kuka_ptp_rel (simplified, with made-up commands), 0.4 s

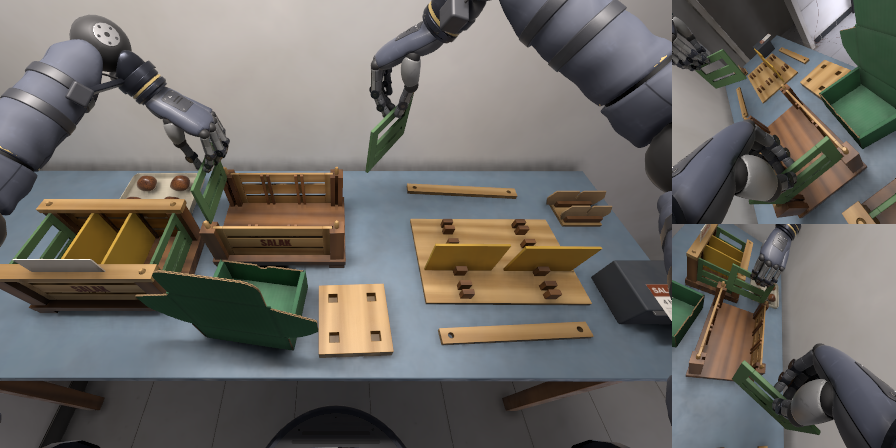R joints 92 30 -71 75 97 -80 -19, 610 -100 320, -3 -8 -100, 43 90 -8, 2, tips 13 36 125, 21 56 124, 4 52 122, -12 65 122, -27 67 110. L joints 76 42 -58 67 105 -98 -70, 577 259 226, -4 6 -100, 13 99 5, 2, tips 16 -38 125, 22 -56 125, 5 -54 123, -12 -65 122, -28 -67 109. Torso joints 682. Base. Head 0 52. Camera 126 0 607, 62 0 -78, 0 -100 0

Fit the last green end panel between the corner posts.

R: PTP_REL {A1 0.01, A2 -0.10, A3 -0.02, A4 -0.13, A5 -0.01, A6 -0.01, A7 -0.03}
R: GRIP(0.0)
L: PTP_REL {A1 -2.35, A2 0.09, A3 -0.07, A4 -0.18, A5 -0.87, A6 1.71, A7 -1.66}
L: GRIP(0.0)
